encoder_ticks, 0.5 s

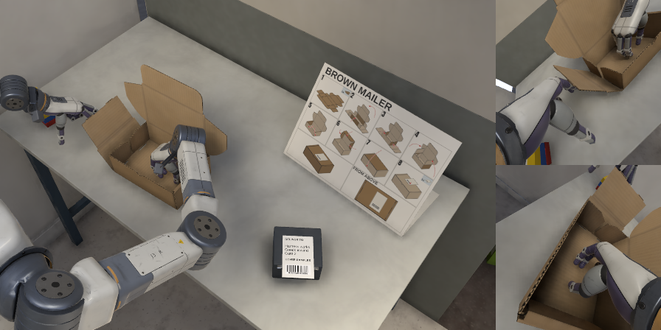R joints 61 8 -75 60 83 -62 -50, 564 62 19, 1 -10 -99, -5 99 -10, 37, tips 15 21 125, 23 72 125, 6 73 125, -10 40 66, -21 39 59. L joints 31 78 -53 113 64 -35 25, 487 330 91, 2 -15 -99, -96 28 -6, 96, tips 15 12 123, 24 -106 124, 6 -107 125, -10 -40 66, -21 -39 59. Torso joints 727. Base. Camera -1 -675 1219, 48 38 -79, 63 -78 0
2739,2136,1193,2728,2997,1340,1479,37,15,21,125,23,72,125,6,73,125,-10,40,66,-21,39,59,2401,2941,1451,3332,2775,1653,2328,96,15,12,123,24,-106,124,6,-107,125,-10,-40,66,-21,-39,59,727,0,0,2048

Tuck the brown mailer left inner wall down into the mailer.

2733,2121,1180,2694,2984,1345,1472,48,15,21,125,25,92,127,6,74,127,-10,40,66,-21,39,60,2451,2870,1432,3211,3186,1657,1772,96,15,12,123,24,-106,124,6,-106,125,-10,-41,65,-21,-39,60,726,0,0,2048
